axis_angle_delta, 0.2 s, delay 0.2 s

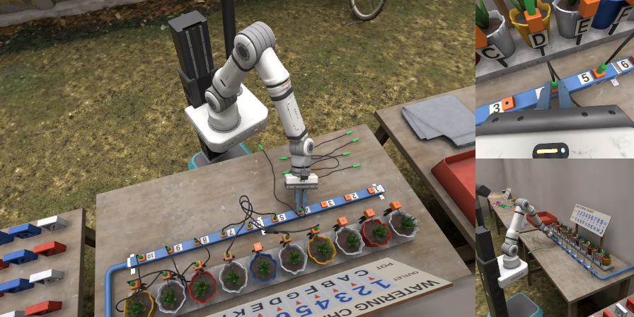R 626 -19 65, 61 -41 -68, -55 -83 1, 11. Base. Camera 802 -364 969, -45 26 -85, 56 83 -5

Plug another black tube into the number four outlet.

position: 0.0 0.0 0.0; gripper: 2.4
base: 0.0 0.0 0.0
